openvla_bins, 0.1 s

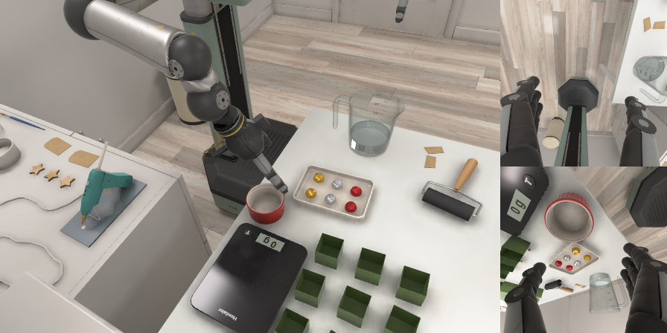R 43 -3 817, 50 49 71, -33 -65 68, 119, tips 0 -70 145, 23 68 147, 0 68 147, -23 68 147. L 405 -422 948, 12 67 73, -50 68 -54, 126, tips 0 76 145, 23 -74 147, 0 -74 147, -23 -74 147. Camera 720, -12 -68 -73

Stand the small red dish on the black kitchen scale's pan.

118 138 126 127 121 123 242 128 128 128 128 128 128 128 128 128 128 128 128 128 128 128 128 128 128 255 128 128 128 128 128 128 128 128 128 128 128 128
